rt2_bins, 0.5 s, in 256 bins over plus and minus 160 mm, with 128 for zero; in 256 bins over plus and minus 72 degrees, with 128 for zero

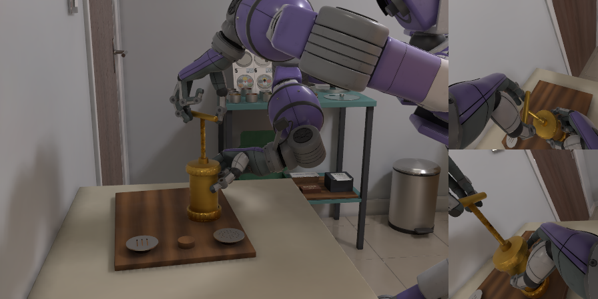R 547 123 84, 64 64 -44, 71 -71 0, 35, tips 16 11 125, 16 78 125, 6 45 63, -10 43 56. L 551 135 227, 0 0 -100, -99 16 0, 50, tips 15 -13 125, 24 -77 126, 6 -77 125, -10 -40 66. Camera 322 1101 438, 18 -95 -27, -98 -19 0

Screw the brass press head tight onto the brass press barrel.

0 128 128 128 128 128 128 201 128 128 128 128 128 128 128 128 128 128 128 128 130 127 128 128 128 61 171 128 122 127 128 131 127 128 131 127 128 128 127
